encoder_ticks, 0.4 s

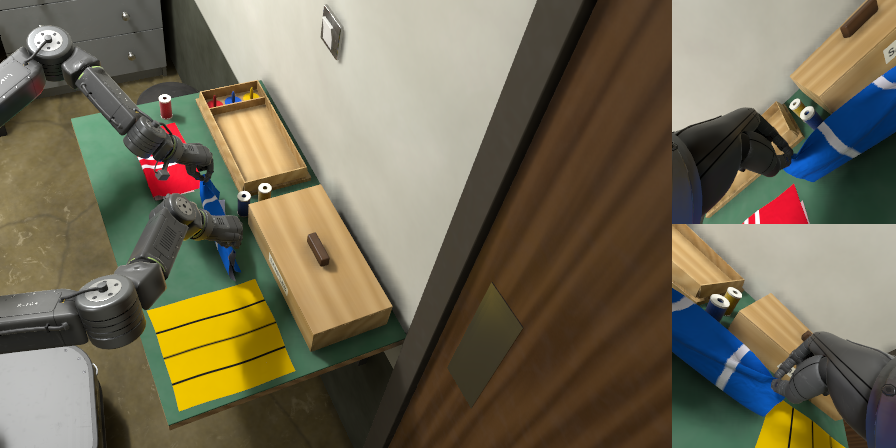R joints 105 18 -113 93 -124 57 -96, 609 3 99, 15 2 -99, 98 14 15, 0, tips 13 31 103, 15 43 104, 6 38 53, -8 36 47, -18 35 43. L joints 104 50 -110 111 48 -65 83, 582 201 100, 14 2 -99, -98 -14 -15, 0, tips 7 -36 102, 14 -42 104, 5 -38 53, -9 -36 47, -18 -35 43. Torso joints 619. Base. Camera 455 -907 1335, 25 58 -78, 96 -27 11
3244,2252,762,3104,632,2697,954,0,13,31,103,15,43,104,6,38,53,-8,36,47,-18,35,43,3230,2611,791,3312,2599,1303,2995,0,7,-36,102,14,-42,104,5,-38,53,-9,-36,47,-18,-35,43,619,0,0,2048

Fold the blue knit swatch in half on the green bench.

3192,2293,722,3275,465,2766,1128,0,14,42,99,15,35,101,6,38,53,-8,36,46,-18,34,43,3151,2650,752,3464,2430,1242,3146,0,14,-44,99,16,-34,101,5,-38,53,-9,-36,47,-18,-35,43,619,0,0,2048
